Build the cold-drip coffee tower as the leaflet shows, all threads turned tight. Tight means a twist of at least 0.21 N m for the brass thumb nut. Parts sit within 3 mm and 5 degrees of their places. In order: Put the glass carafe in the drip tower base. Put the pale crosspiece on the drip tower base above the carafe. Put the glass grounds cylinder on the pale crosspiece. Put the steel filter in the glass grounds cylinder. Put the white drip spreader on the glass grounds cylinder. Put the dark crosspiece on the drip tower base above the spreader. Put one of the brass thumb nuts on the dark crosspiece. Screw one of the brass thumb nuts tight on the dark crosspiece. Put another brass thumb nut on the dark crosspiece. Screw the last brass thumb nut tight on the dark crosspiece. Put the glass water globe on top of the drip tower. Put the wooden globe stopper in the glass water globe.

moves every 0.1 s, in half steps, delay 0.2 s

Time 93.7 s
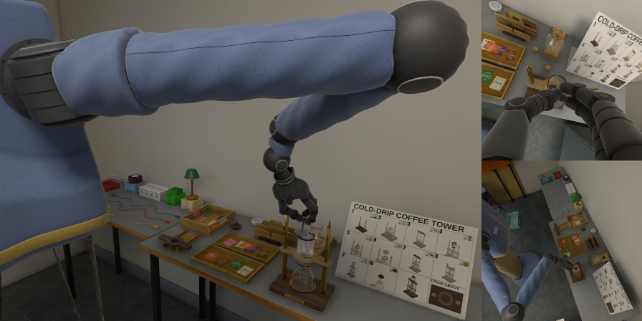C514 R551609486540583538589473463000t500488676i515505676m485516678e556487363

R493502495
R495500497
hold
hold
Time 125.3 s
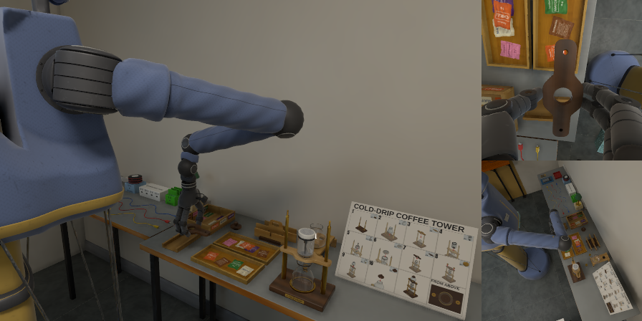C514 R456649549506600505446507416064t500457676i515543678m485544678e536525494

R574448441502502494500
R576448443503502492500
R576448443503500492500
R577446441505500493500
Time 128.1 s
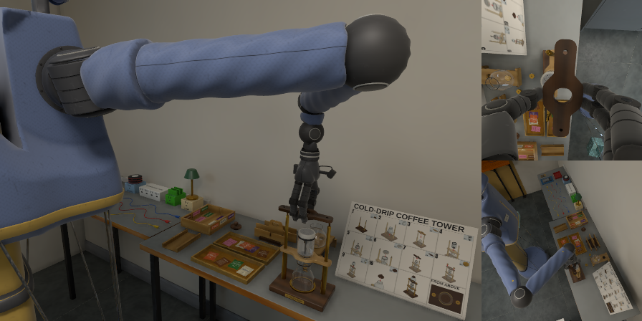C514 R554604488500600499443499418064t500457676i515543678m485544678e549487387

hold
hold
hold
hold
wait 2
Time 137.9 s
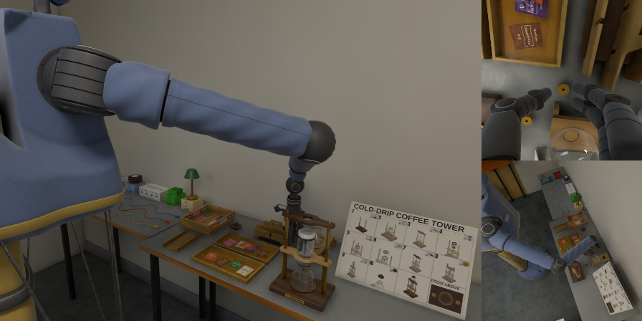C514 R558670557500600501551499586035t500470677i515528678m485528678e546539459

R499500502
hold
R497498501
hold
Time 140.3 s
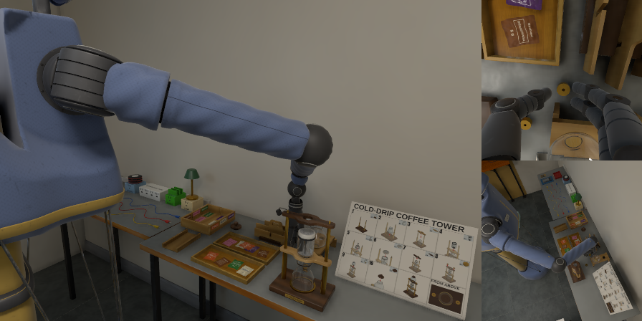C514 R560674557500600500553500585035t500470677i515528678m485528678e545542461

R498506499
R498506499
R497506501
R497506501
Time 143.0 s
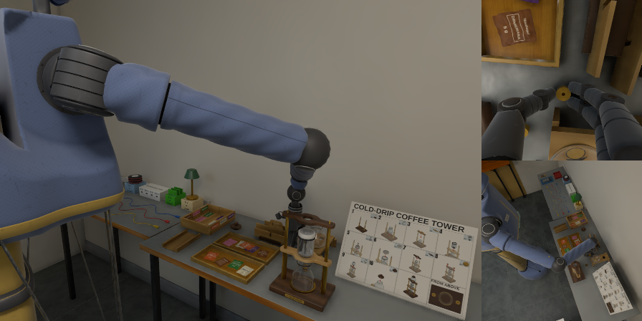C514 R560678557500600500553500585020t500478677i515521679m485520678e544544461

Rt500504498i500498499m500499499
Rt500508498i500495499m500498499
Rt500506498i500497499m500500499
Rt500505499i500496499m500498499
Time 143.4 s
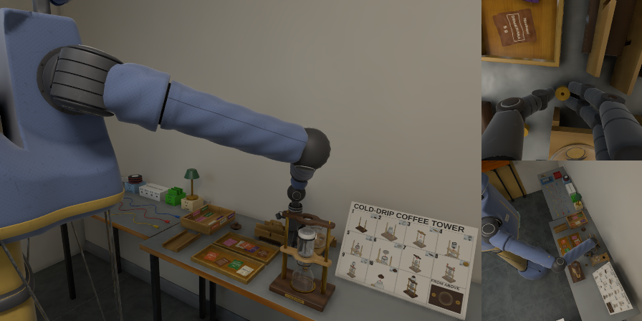C514 R560678557500600500553500585019t500478677i515521678m485518678e544544461

Rm500496499
Rt500505498i500495498
hold
hold
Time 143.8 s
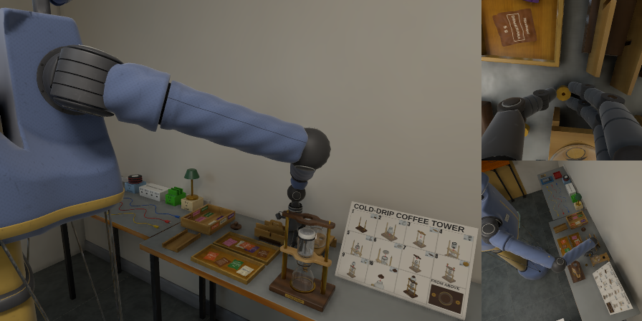C514 R560678557500600500553500585018t500479677i515521678m485518678e544544461

R496478499501498498500
R494458498501492498500
R487444491503470495500
R476438486507444490500
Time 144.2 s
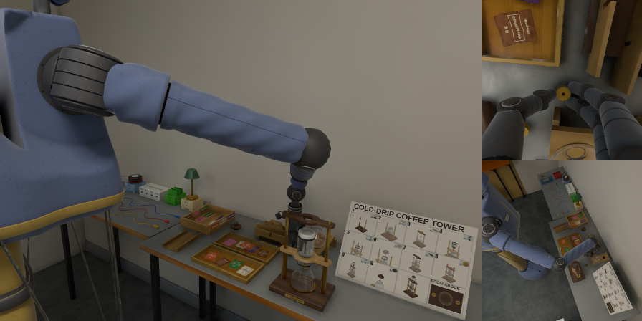C514 R560676556501600500552499586017t500479676i515520678m485518678e546542459

R472434481508426484500t500506498i500495498m500496498e525446449
R469436479505418482500t500507498i500494498m500495498e523440453
R466440479502416479500t500508498i500493498
R467444480501416477500
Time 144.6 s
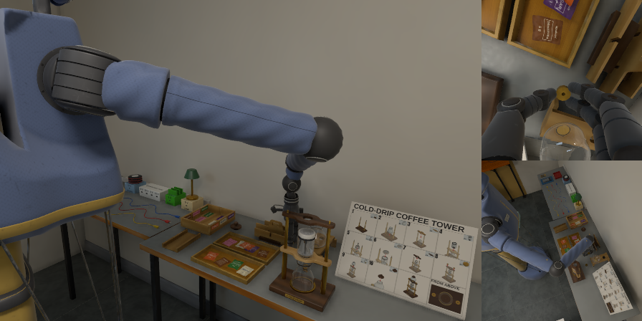C514 R555663553509599507508492599017t500479676i515520678m485518678e551530448

R469444479500414476500e513450456
R470442477495416475500m500495498e512448462
R471438475492418473500e510448464
R472436474489418473500e508450464
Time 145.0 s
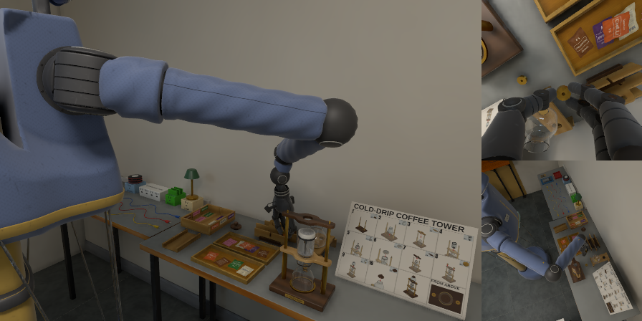C514 R549650549519597517445496583017t500480677i515520678m485518678e554518438

R474430475488418472500e504448466
R476426471483420472500e507444468
R479422466480418472500e504436466
R484416467478418473500
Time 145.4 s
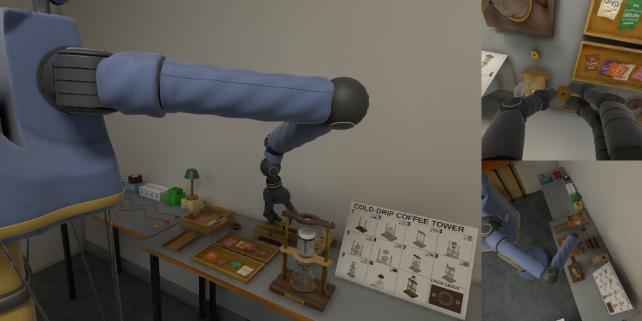C514 R544636543526593524408518534017t500480677i515520678m485518678e555505431

R486410464475420473500
R487408462474420475500
R493414461471420478500e493440457
R495424461467420480500e492440463
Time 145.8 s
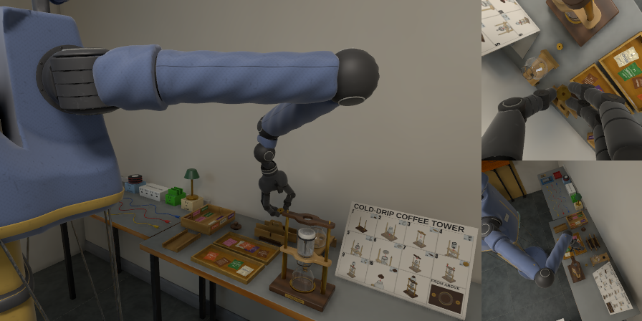C514 R540617535530592526412538470017t500480677i515520678m485518678e555491422

R495438461466420482500e492450463
R497452462467420485500e492462466
R499464463467420487500e493472464
R500472461468420490500e493478464
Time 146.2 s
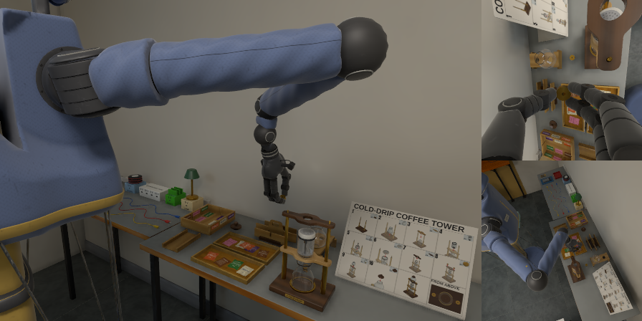C514 R540603526528593524455535418017t500480677i515520678m485518678e553479414

R500482461468418493500e494484467
R500486464469416496500e495486472
R502492465472420498500e495492475
R501496467476420500500e495494479
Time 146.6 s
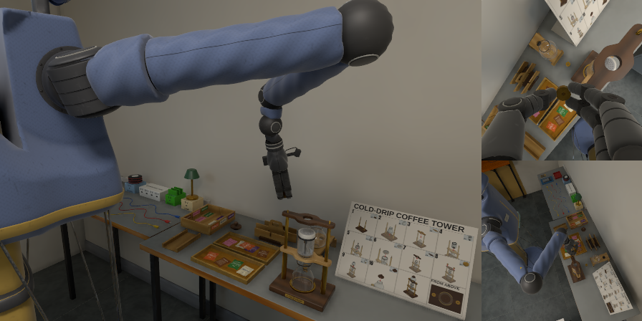C514 R540598517521596517516514402017t500480677i515520678m485518678e552474407

R499502466477420501500e495494482
R502502465479418503500
R502506465479420505500
R501510467481424506500
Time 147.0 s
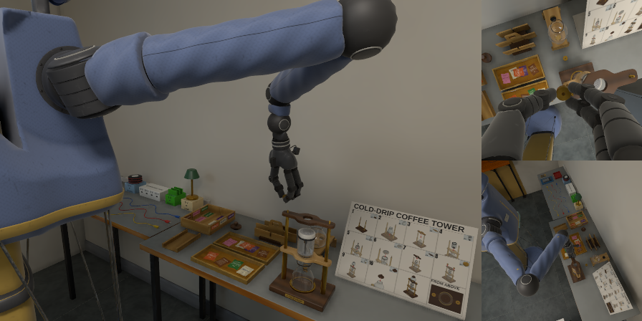C514 R541598509512599510570498429017t500480677i515520678m485518678e551472403

R501508474485436507500e499500497
R499506480490450508500e499498497
R497504486494466505500e499500497
R498502492496476502500
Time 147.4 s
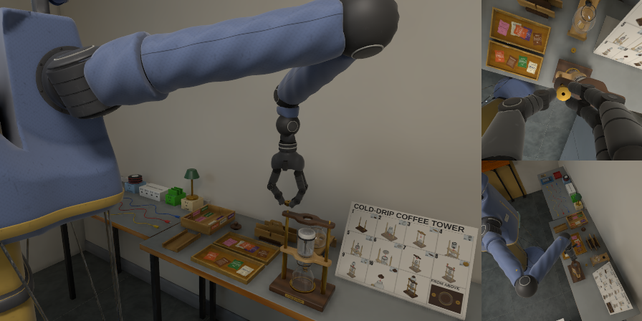C514 R541600502503600503597497475017t500480677i515520678m485518678e550472402

R497498493497484501500t500506498i500494498m500496499
R498498496497490501500t500505498m500497499
R497498498499494502500
R497498498499494502500i500495498
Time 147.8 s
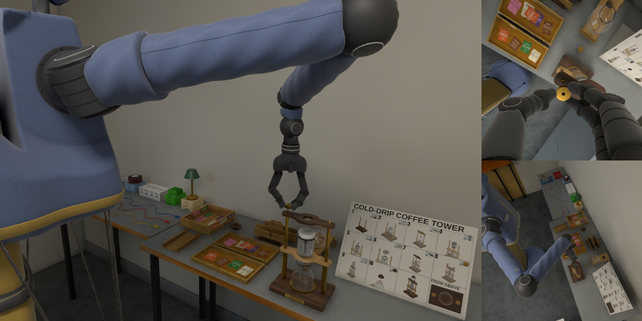C514 R541601500501600500600499492017t500480677i515520678m485518678e550472403

Ri500495499
hold
hold
hold
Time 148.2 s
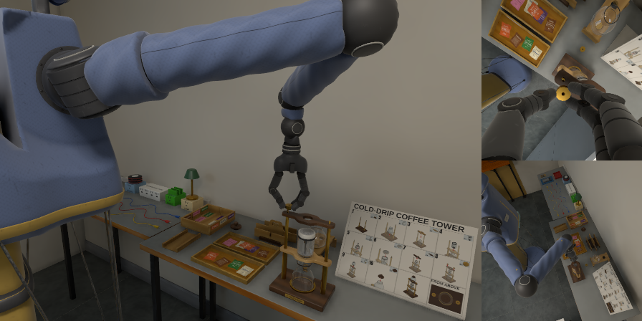C514 R542602500500600500600500496017t500479677i515521678m485518678e550472402

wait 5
R498498499
hold
hold
hold
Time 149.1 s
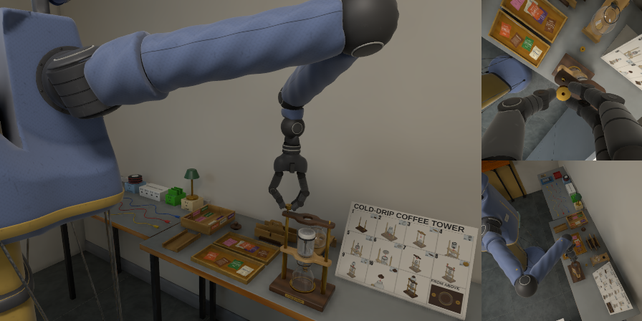C514 R542602500500600500600500496017t500479677i515521678m485518678e550472402

R497500512
R497502522
R497502522
R496502517
hold
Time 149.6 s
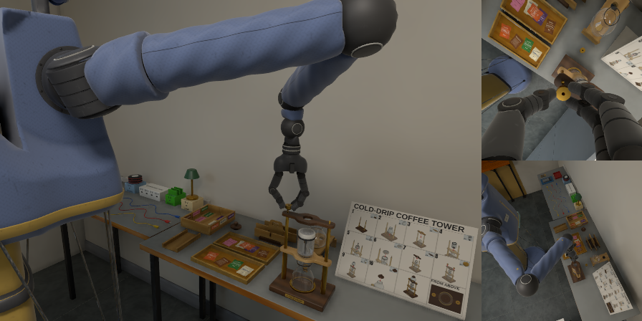C514 R542603503500600500600500496017t500479677i515521678m485518678e551472406

R496500502
hold
hold
hold
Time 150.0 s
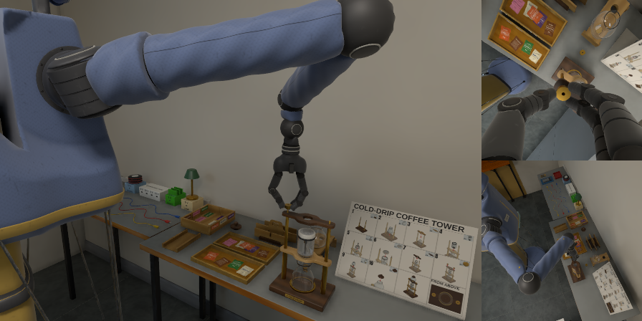C514 R542603504500600500600500496017t500479677i515521678m485518678e551472408

R497496501
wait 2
R497496501501498498500
R497498501
R496500499500500500500
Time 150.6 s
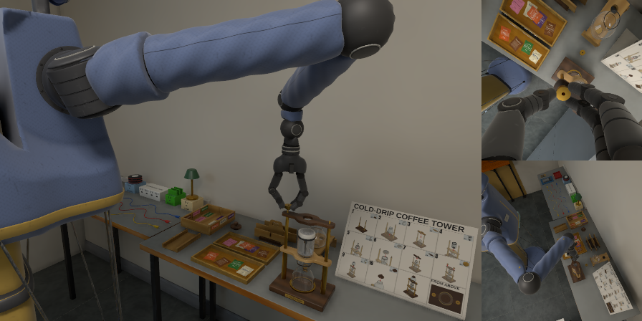C514 R542603505500600500600500496017t500479677i515521678m485518678e551472407

R496502499
R497502501i500494498
R497500501
R497500501
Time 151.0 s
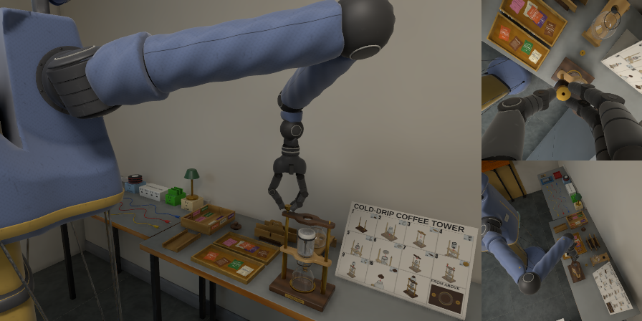C514 R542604504500600500600500496017t500479677i515521678m485518678e551473408

R497504501
R497506501
R497504501
R497502501
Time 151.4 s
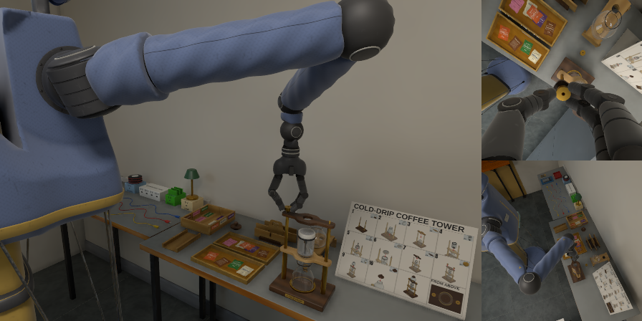C514 R542606504500600500600500496017t500479677i515520678m485518678e552474408

Rt500507498
Ri500494498
Rt500508497m500496499
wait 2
R497500501500540500500t500509497i500493498e502508494
R499500502502580501500
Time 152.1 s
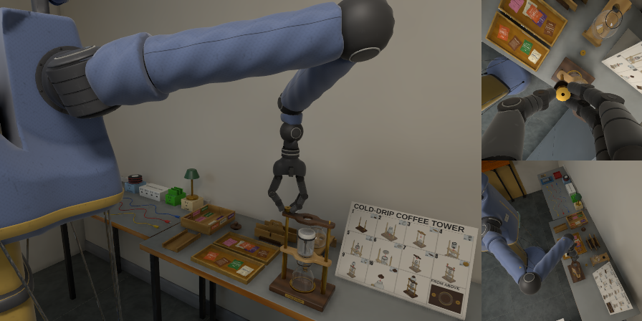C514 R542606504500600500600500496017t500479676i515519677m485517677e552474408

R499500502502592501500e502516494
R499500502500594500500
R499500502500594500500
R499500502501596498500e503520492
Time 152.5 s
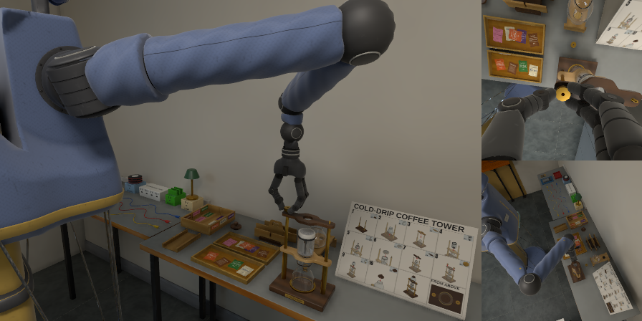C514 R542606505500600500577500437016t500479676i515519677m485517677e552476407

R500500500500596500500
R500500500500594500500e503516492
R500500500500594500500e502512494
R499500497500594500500
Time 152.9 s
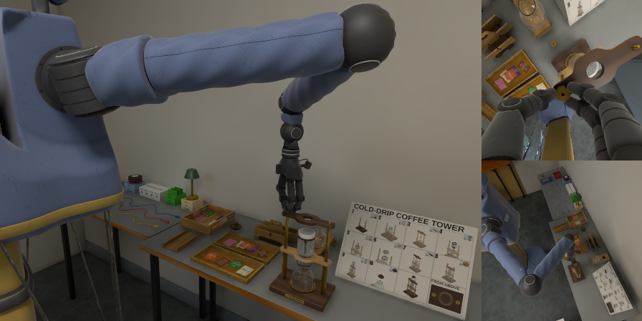C514 R542606505500600500516500401016t500479677i515519677m485518677e552479406

R499500497500596500500e502518489
R499500497502596501500e501514488
R499500497500596500500
R498500496500594500500
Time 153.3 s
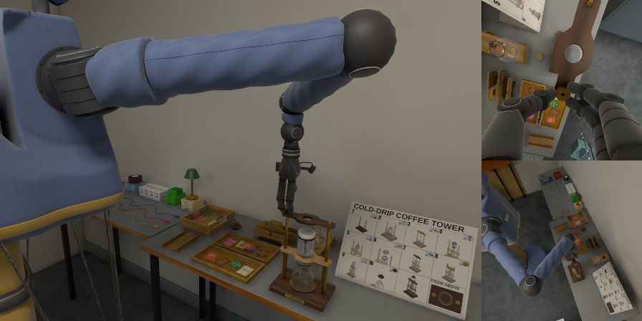C514 R543606505500600501447500415016t500479677i515519677m485518677e553482405

R498502496500594500500e501512491
R498500496500596500500
R496500495500596500500
R496500495500594500500e501516491
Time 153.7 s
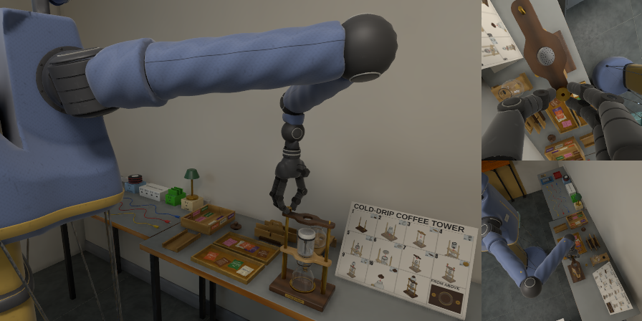C514 R543606505500600500404500471016t500479677i515519677m485518678e553484404

R496502495500594500500
R495502497500594500500e501512498
R495500497502594501500
R495500497502594501500
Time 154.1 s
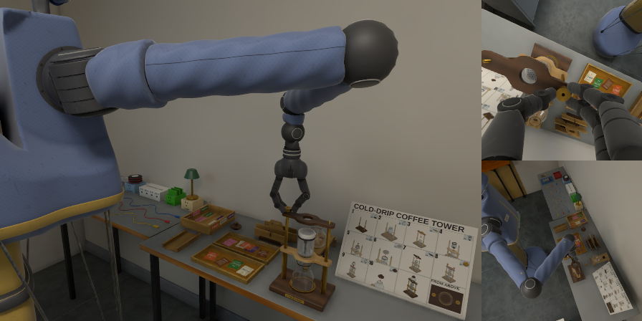C514 R543606504500600500409500542016t500479676i515519677m485518678e553486403

R493500495500594500500e500512500
R492502497499596502500e501508503
R494500498499594502500e501512498
R494500498500596500500
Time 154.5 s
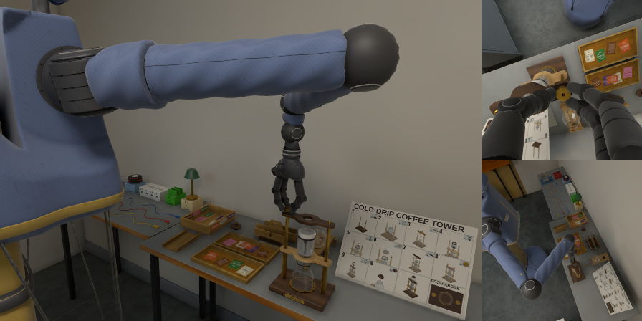C514 R543606504500600500458500591016t500479676i515519677m485518678e553488403

R493502500502596501500e500514490
R493502500502594501500
R493500500500594500500
R494502501500594500500t500506498i500495498m500497499e501514498
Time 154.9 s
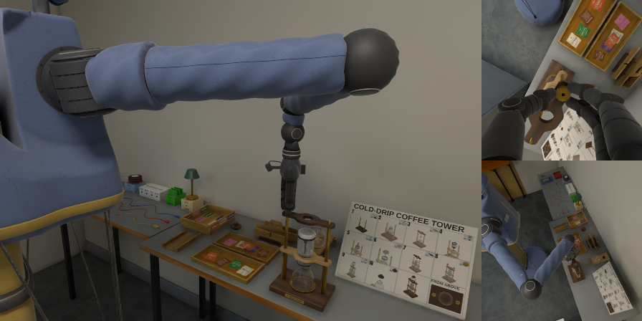C514 R542606504500600501529499596016t500479676i515519677m485518678e553490402

R494502501500596500500t500502500i500499500m500499500
R494500501500592500500t500499500i500501500m500501500e501510498
R496502502502562501500t500498500i500502500m500502500
R496502502502524501500t500497500i500503500m500504500
